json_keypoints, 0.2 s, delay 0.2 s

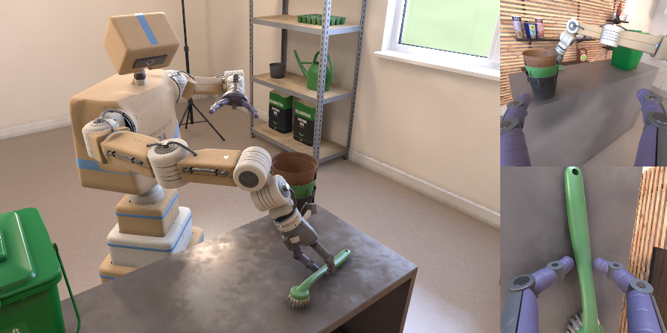R 644 -462 29, 52 3 -85, 72 -55 42, 23, tips 0 -20 146, 0 19 147. L 336 45 225, 17 -98 -12, -98 -18 11, 126, tips 0 75 146, 0 -74 147. Camera 603 -1203 667, -15 88 -45, 99 17 -1
{"right": {"points": [581.5, -465.5, 131.6, 628.8, -449.9, 20.3, 659.9, -473.4, 38.6], "thumb": [0.0, -20.2, 145.7], "index": [0.0, 19.4, 146.8]}, "left": {"points": [315.4, 162.0, 239.2, 264.4, 31.2, 233.4, 407.1, 58.0, 216.7], "thumb": [0.0, 74.5, 146.0], "index": [0.0, -74.1, 146.5]}}

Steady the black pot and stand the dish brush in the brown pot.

{"right": {"points": [581.5, -465.4, 131.6, 636.7, -455.8, 24.9, 652.1, -467.5, 33.9], "thumb": [0.0, -14.3, 145.3], "index": [0.0, 11.9, 146.9]}, "left": {"points": [315.3, 162.3, 239.4, 264.5, 31.5, 233.5, 407.1, 58.3, 216.8]}}
